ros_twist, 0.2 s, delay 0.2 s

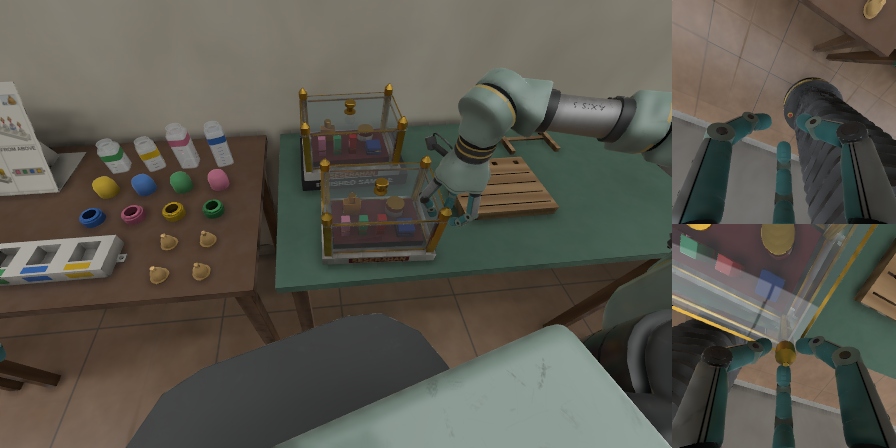R 386 -377 176, 0 0 -100, -35 -94 0, 32, tips 0 -24 146, 21 12 147, -21 12 147. L 299 344 273, 0 0 -100, 67 -74 0, 34, tips 0 25 146, 21 -13 147, -22 -13 147. Base. Camera 93 -26 637, 58 -21 -79, -34 -94 0

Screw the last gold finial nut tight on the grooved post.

right_twist: {linear: {x: 0.000, y: 0.000, z: 0.000}, angular: {x: 0.00, y: 0.00, z: 1.89}}
right_gripper: {position: 0.032}
right_thumb: {thumb_x: 0.000, thumb_y: 0.000, thumb_z: 0.000}
right_index: {index_x: 0.000, index_y: 0.000, index_z: 0.000}
right_middle: {middle_x: 0.000, middle_y: 0.000, middle_z: 0.000}
left_twist: {linear: {x: 0.000, y: 0.000, z: 0.000}, angular: {x: 0.00, y: 0.00, z: 0.00}}
left_gripper: {position: 0.034}
left_thumb: {thumb_x: 0.000, thumb_y: 0.000, thumb_z: 0.000}
left_index: {index_x: 0.000, index_y: 0.000, index_z: 0.000}
left_middle: {middle_x: 0.000, middle_y: 0.000, middle_z: 0.000}
cmd_vel: {linear: {x: 0.000, y: 0.000}, angular: {z: 0.00}}
